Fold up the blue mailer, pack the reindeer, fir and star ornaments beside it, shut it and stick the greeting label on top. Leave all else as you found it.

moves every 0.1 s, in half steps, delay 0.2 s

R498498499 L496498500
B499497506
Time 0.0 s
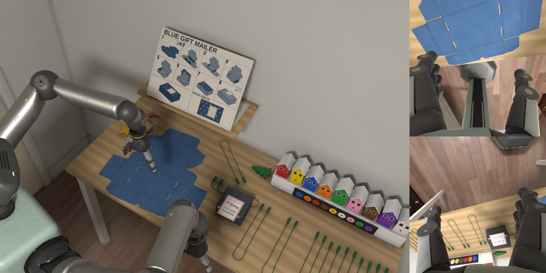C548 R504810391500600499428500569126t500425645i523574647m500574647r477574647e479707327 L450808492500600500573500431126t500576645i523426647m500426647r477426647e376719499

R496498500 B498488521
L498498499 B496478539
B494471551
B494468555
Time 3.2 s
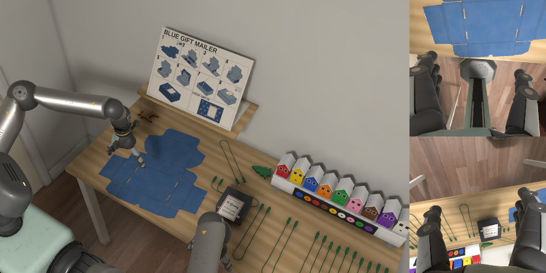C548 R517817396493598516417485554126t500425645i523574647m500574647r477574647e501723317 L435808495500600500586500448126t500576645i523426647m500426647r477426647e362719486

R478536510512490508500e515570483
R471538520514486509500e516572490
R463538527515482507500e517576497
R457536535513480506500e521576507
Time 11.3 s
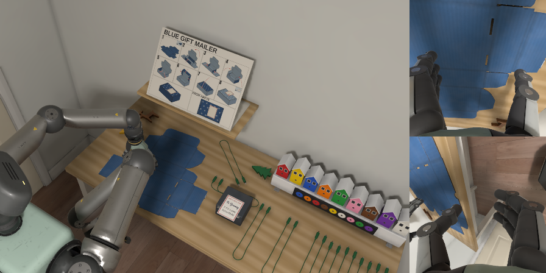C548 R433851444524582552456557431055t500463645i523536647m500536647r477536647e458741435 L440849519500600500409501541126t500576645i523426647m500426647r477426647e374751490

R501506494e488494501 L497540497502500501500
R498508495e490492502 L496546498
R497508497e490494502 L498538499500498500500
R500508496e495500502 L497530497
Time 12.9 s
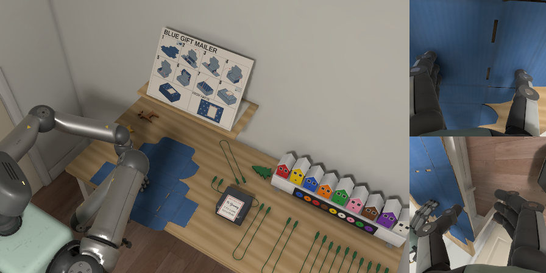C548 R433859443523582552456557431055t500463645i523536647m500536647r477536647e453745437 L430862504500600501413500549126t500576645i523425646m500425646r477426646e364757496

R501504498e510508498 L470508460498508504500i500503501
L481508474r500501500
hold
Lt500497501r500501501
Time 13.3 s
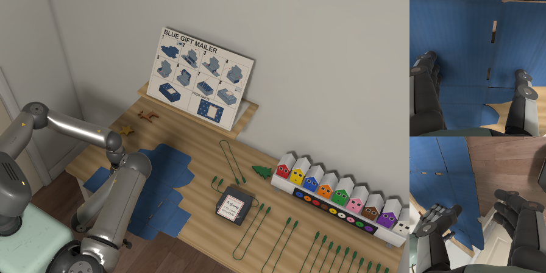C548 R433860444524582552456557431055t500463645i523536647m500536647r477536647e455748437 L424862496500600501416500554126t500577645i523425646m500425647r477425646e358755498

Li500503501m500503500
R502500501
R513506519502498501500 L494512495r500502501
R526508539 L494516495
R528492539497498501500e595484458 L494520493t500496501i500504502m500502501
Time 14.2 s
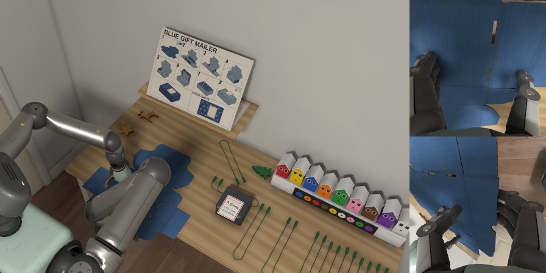C548 R439859451522583551456555429056t500463645i523536647m500537647r477538647e473745429 L424862496501600501416500554126t500577644i523425646m500426646r477425647e358755498

R527462552484498510500m500496500 Lr500503500
R532478559484498510500i500497500m500495500r500492500 Lt500494503i500505502
R533496562487500509500i500496500m500494500
R532512559487500509500i500495500r500493499 Lt500493503i500505502
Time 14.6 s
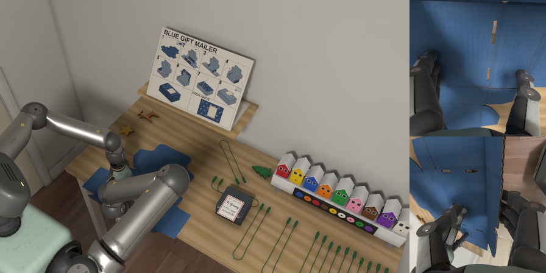C548 R443850459515590541454543423058t500463645i523539647m500539647r477540647e487736417 L424862496501600501416500554126t500577644i523425646m500426647r477426647e358755498

R526524549488500508500m500495499r500494499 Lt500493503
R515520529493500506500i500495500 Lt500492503i500506502r500503501
R504508511m500496499r500501500
Ri500492500r500503501 Lt500492504r500503502
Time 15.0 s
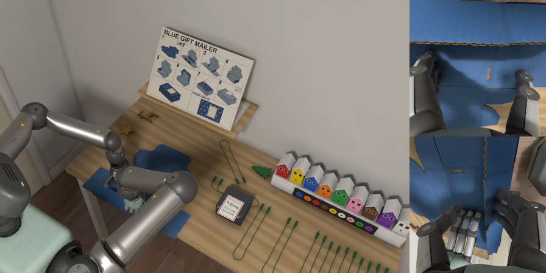C548 R450851470509595531451531418055t500463645i523539647m500536647r477533646e492738413 L424862496501600500416500554126t500577644i523425646m500426647r477426646e358755498

R499502502503500497500m500497500r500504500 Lt500492504
R491492487509500495500i500491499r500503500e492488503 Lt500491504
R483478470512502492500i500490499 Li500506503
R484466464512502492500m500499500
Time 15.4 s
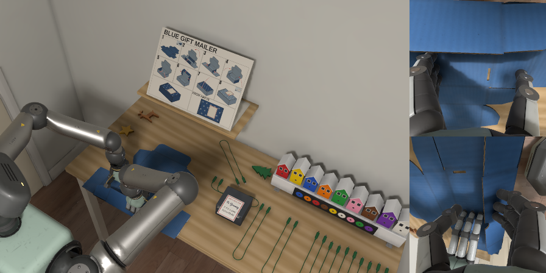C548 R450852470508595530451530418054t500463645i523539647m500535646r477534647e492739413 L424862496501600500416500554126t500577644i523426646m500426647r477426646e358755498

R492458470510500493500 Lt500491504
R505456480i500496500m500502500
R511458490i500498500 Lt500490503
R507474494 Li500507502
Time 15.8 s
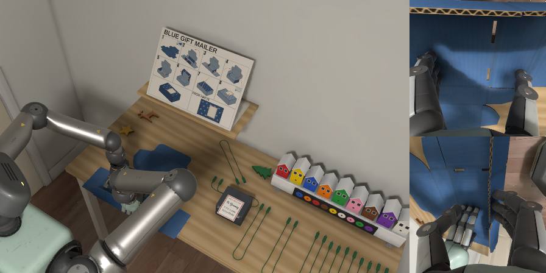C548 R447845465512592537452538421052t500463645i523532646m500533646r477536646e491733412 L424862496500600501416500554126t500577645i523425647m500426647r477426647e358755498

Ri500503500m500502500
R500500500i500504500
Ri500505500 Lt500490504
hold
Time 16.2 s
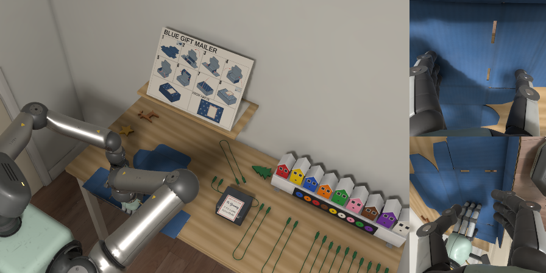C548 R449839463513592538452539421054t500463645i523531646m500535646r477536646e492729408 L424862496501600500416500554126t500577644i523425646m500426647r477426646e358755498

Lm500504502
R502500501 Li500508503
Lt500489505
hold
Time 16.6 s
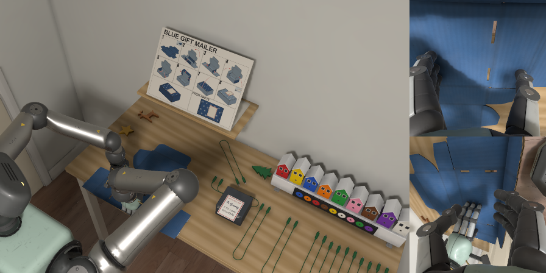C548 R449839463513592538452539421055t500463645i523535646m500536646r477536646e492729408 L424862496501600500416500554126t500577644i523425646m500426647r477426646e358755498

hold
R528498511498510519500 L494514495m500504501
R558494522495520540500 L493504492t500489504
R579492525496524551500e582538390 L494494489499500502500
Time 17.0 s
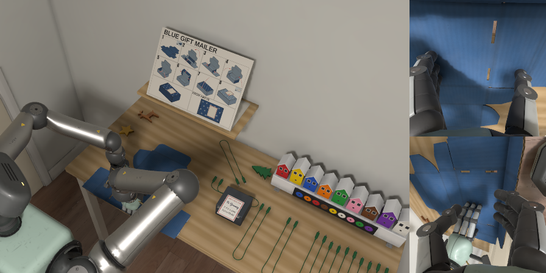C548 R449839463511592537451538421055t500463645i523536646m500536646r477536646e493729408 L424862496501600501416500554126t500576645i523426646m500426647r477426647e358755498

R583490525497526554500 L492484485
R580490526497526554500 L487484481t500495501m500501500r500500501
R577492529494526555500 L482488476500498500500t500503499i500496499m500498499r500498499
R572498531494526555500 L483492475500496500500t500508497i500494498m500497499
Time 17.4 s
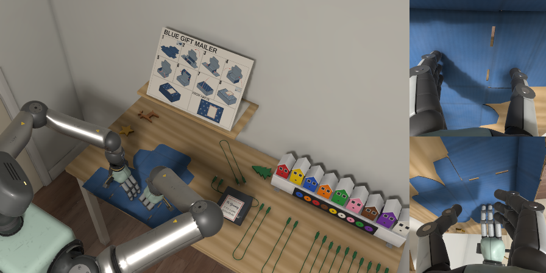C548 R466838469483592534427511433055t500463645i523536646m500536646r477536646e509737387 L423860494500600500416499554120t500567648i523432649m500429648r477428648e357754498

R565504535494526555500 L485494475500496500500t500508497i500494498m500497499
R557512540494526555500 L485494475t500506497
R550516543495526553500 L483494475500498500500
R548518544494528555500 L484494477500496500500t500502499
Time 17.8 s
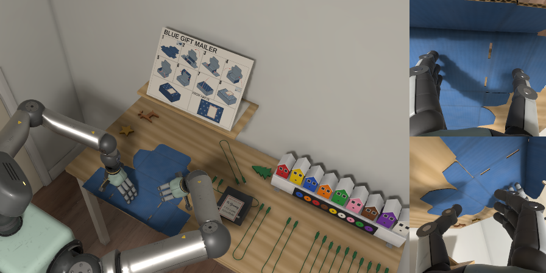C548 R481838476453580537418476449055t500463645i523536646m500536646r477536646e515748377 L420858488500600500414499552126t500573646i523427647m500427647r477427647e355753499

R543518544494528555500 L489498482
R540526543496526551500 L493508490
R535538538497522545500 L495520496
R521548521498514528500 L498524499
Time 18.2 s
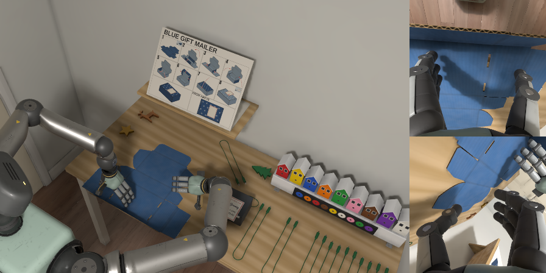C548 R491842486433558546426441467055t500463645i523536646m500536646r477536646e514763382 L418858484500600501413499550126t500576645i523426647m500426647r477426647e353753500

R506548507 L498522499
R500530500 L496514498
hold
R498500499500502500500
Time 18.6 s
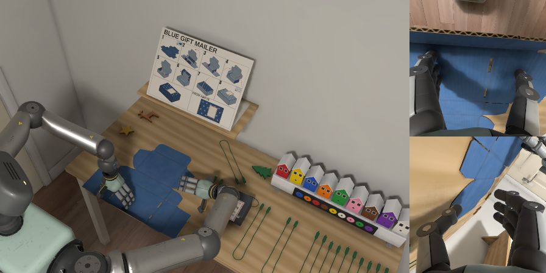C548 R495852490428547551435429474055t500463645i523536646m500536646r477536646e510778388 L418862484500600500414500550126t500576645i523426647m500426646r477426647e354756500

hold
hold
hold
hold
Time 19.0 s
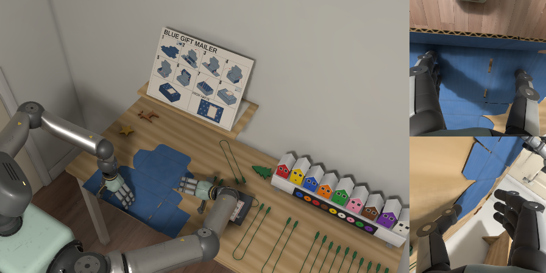C548 R495852490428547552435429474055t500463645i523536646m500536646r477536646e509779388 L418862484500600500414500550126t500576645i523426647m500426646r477426646e353756500

R496496500 Li500500499
hold
Lt500499501
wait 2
L495506497508500497500i500500501e503500499
L494506495515500492500
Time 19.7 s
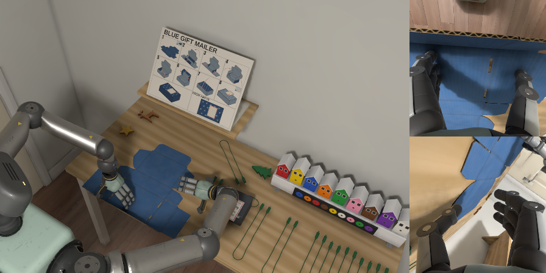C548 R495852490428547552435429474055t500463645i523536646m500536646r477536646e509779388 L418862484500600500414500550126t500576645i523426646m500426646r477426646e353756500

L494506495518500489500r500499500
R493498501 L494508495520500490500t500499500
R474504508 L494508495518500491500r500500501
R454512518 L495508496514500493500r500501500
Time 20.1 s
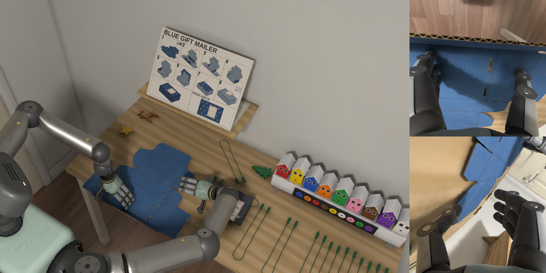C548 R495852490428547552435429474055t500463645i523536646m500536646r477536646e509779388 L418862484506599509414500550126t500576645i523425646m500426646r477426646e352755500

R440512529 Li500502501m500500501
R437508532
R446502530 L496508498502498501500
R459498521 Lt500498501
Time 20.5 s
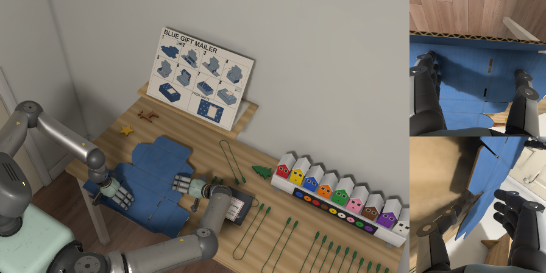C548 R489854493428547552435429474055t500463645i523536646m500536646r477536646e508781390 L417861483511598519414500550126t500576645i523425646m500426646r477426647e352755500

R476494509503500499500 L497508501493500506500e512498497
R489492499503498497500 L500508504485500513500e510500498
R496488494506496496500 L500512504480500515500e512508497
R495482491509494495500e508486493 L500516504478500514500i500502501
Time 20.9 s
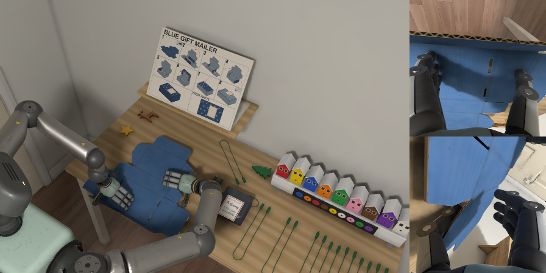C548 R478854499428547552435429474055t500463645i523536646m500536646r477536646e506782393 L417861484511598517414501550126t500576645i523425647m500426647r477426646e352755500

R488470483514492489500 L500520504481500513500
R483462475521488483500 L499524502486500511500m500501500
R478468468524486481500 L497526501491500509500i500500499m500501499r500501501
R475480464524488478500t500503500 Li500499499
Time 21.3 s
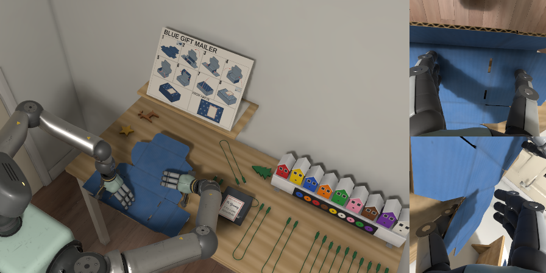C548 R477851497429547552432434466056t500461645i523536646m500536646r477536646e509779390 L418862484502600502414501550126t500576645i523426647m500426647r477425646e353755500

R473488463524490476500
R473496463524490476500t500504500 Lt500497501
R472506465523492473500t500505500 Lr500501501
R475512469523494473500
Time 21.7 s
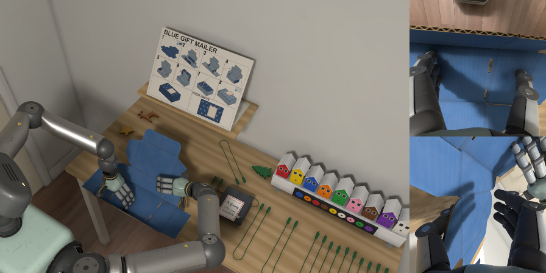C548 R473846490432549555427454450058t500460645i523536646m500536646r477536646e514773380 L418862484500600499414500550126t500577644i523426646m500426646r477426646e354755499

R477518469523496473500t500506500 Lt500496502m500501501
R480520473522498473500
R481524476520500472500
R481526478518500471500t500505500
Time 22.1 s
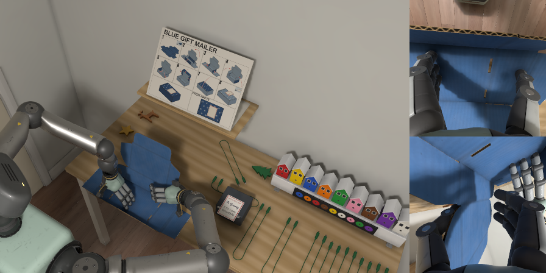C548 R468848483439551560423480439056t500461645i523536646m500536646r477536646e516772372 L418862484500600499414500550126t500577644i523426646m500425646r477426646e354756499

R484528482515500472500e501502487
R487528485514502475500e500504496 Lt500495502
R491520491507502485500 Lm500502501r500502501
hold
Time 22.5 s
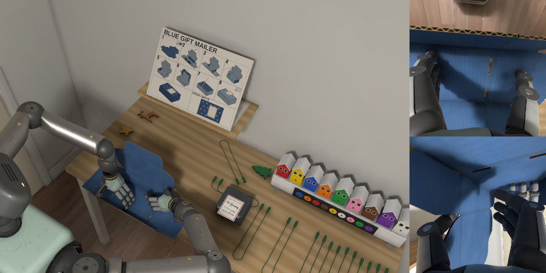C548 R465852479450554568422505438055t500463645i523536646m500536646r477536646e517773367 L418862484500600499414500550126t500576645i523426646m500425646r477425647e354755499

hold
Rt500503500
Li500502501m500503501r500503501
R497512497 Lt500493500i500506500m500506500r500506500
R497520497500500500500t500502499 Lt500490500i500509500m500509500r500509500
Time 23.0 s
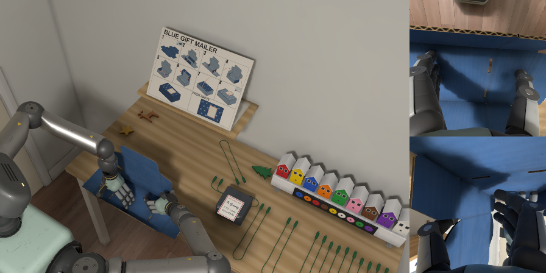C548 R464854478454555570422513439054t500464645i523536646m500536646r477536646e517773367 L418862484500600499414500550126t500576644i523426646m500425646r477425646e354755499

R497526497 Lt500486501i500512500m500512500r500513500
R497526497499500497500 Lt500483502i500515501m500515501r500516501
R498524495t500502500 Lt500481503i500517502m500517502r500518502
R498530495t500502500i500500501 L493518501t500482503i500517502m500518502r500519502
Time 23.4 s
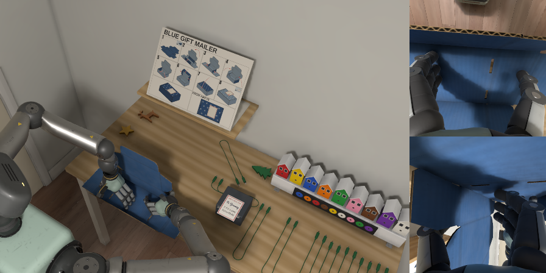C548 R464857478454554570422513438054t500463645i523536646m500536646r477536646e516774367 L418862484500600498414501550126t500578641i523428645m500427644r477427644e354756499

R499532493 L492502503t500483503i500517502m500518502r500519502
L491482505t500484503i500517502m500517502r500518502
L487464514500502500500t500489502i500514501m500515501r500516502
R501530494i500502502 L478454523500508496500t500493501i500512500m500512500r500512501
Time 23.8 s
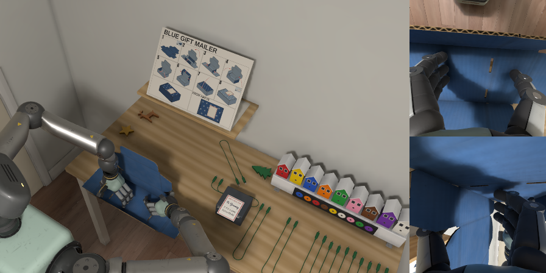C548 R464857478453554570422513438055t500463645i523535645m500536646r477536646e516775368 L418861484499600498414500550100t500563644i523446646m500445646r477445645e354755499

Ri500502503 L459466536497516492500t500494500i500511500m500512500r500512500
L441478550497522488500t500493500i500511500m500512500r500512500
L437486555496528485500t500491500i500511500m500511500r500511500
Ri500503503 L441488552498532481500t500489500i500505500m500505500r500505500e401488500
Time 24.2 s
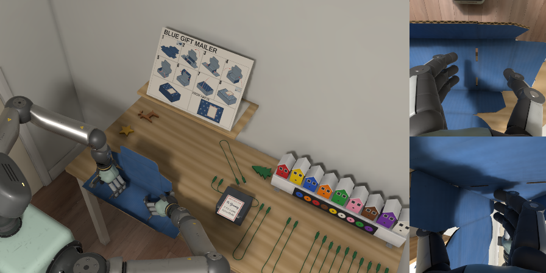C548 R464857478453554570423512438055t500463645i523535645m500536646r477536646e516775368 L412853491503600497418504558077t500555645i523460647m500460646r477460646e345751501

Rt500502500 L456490542501536478500t500488500i500505500m500504500r500504500e409494495
Ri500504503 L473492529504540478500t500488500e424502493
L484494519504542478500t500489500
Rt500503500i500505503 L493496515505542476500t500497500i500503500m500502500r500503500
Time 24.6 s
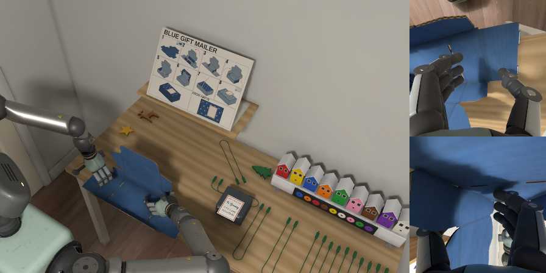C548 R464857478453554569423512438055t500462645i523534646m500536646r477536646e516775367 L400851501517598494437515576058t500544645i523468647m500468646r477468647e323749502

L498496510506542477500t500488498i500508499m500508499r500508499
L498496508506542477500t500498500i500500499m500501500r500501500
Ri500506503 L500496509506540477500t500496500i500498500r500498500
L500498509506542474500
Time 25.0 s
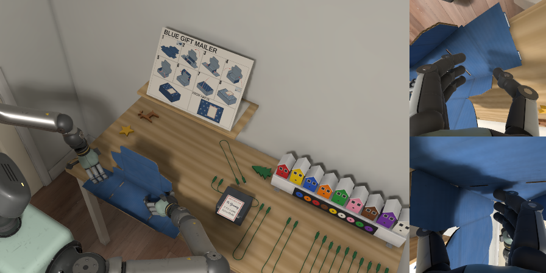C548 R464857478453554569423512438055t500462645i523534646m500536646r477536646e516775367 L399850504531595490467520592044t500534645i523473646m500472646r477473646e310751500

Rt500503501i500507503 L500498509506542474500
L499498511506542477500e480504495
L501496512506540477500m500499500e493498497
Rt500503500i500507503 L504498515506540477500e496504500
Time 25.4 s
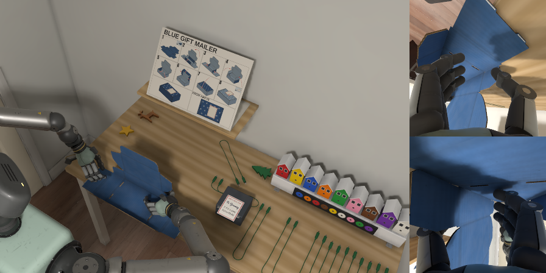C548 R464857478453555569423512438055t500462645i523534647m500536646r477536646e516775367 L399849506544588482501519598044t500533645i523470647m500470646r477470646e302754498

L511506529506536478500e517510506
Rt500503499i500508502 L522514543504532482500e537516515
L534520540502518490500e552514517
L543524526
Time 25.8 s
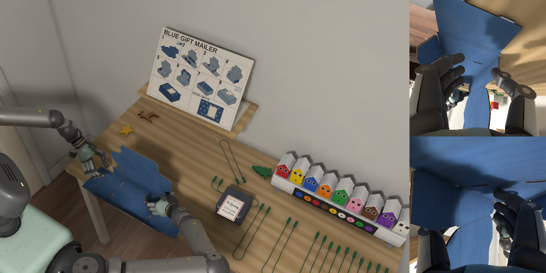C548 R464857478453555569423512438055t500462646i523535647m500536646r477536646e516775367 L401850510551581472532512594045t500532645i523470647m500470646r477470646e302754498

Rt500503499i500508502 L542516504
L535508487
Ri500508502 L519502487
hold
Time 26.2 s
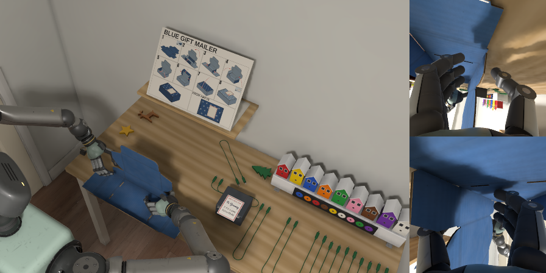C548 R464857478453555569423512438054t500463645i523535646m500536646r477536646e516774368 L410854514552580470537511592045t500532645i523470647m500470646r477470646e313757501

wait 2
Rt500502499
Rt500502500i500509503
L501502503
Rt500501500
hold
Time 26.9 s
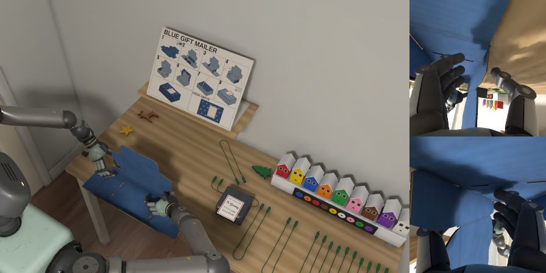C548 R464857478453555569423512438054t500463645i523535646m500536646r477536646e516774368 L411854513552580470537510592045t500532645i523470647m500470646r477470646e314758501

Ri500510503
hold
L498500495
L489500475
Ri500511502 L481500456500498500500
Rt500502500 L487498443501492503500
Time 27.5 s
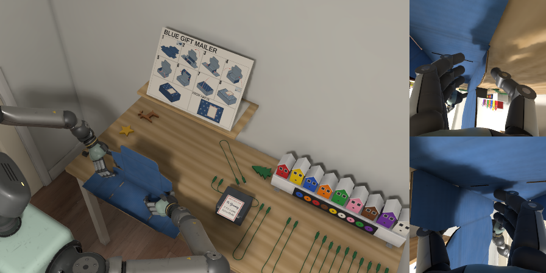C548 R464857478453555569423512438055t500463645i523535646m500536646r477536646e516774368 L412854513552580470537510592045t500532645i523470647m500470646r477470646e314758501

L500498438501486507500
L520498439500478509500t500499500
L536500446502474510500e522498506
Ri500512503 L548500458502472510500e541498510
